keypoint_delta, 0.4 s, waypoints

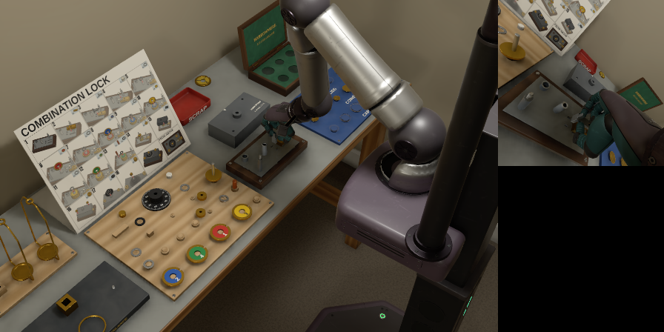R 84 1223 1308, 4 99 12, -76 -4 65, 2, tips 18 34 106, 18 58 108, 6 45 63, -10 43 56, -22 42 51. Base. Camera 1272, 0 71 70, 100 0 0

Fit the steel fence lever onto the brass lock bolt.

R501502499495501506502501500t500508496i502491495m500500500r500500500l500500500 B500500500
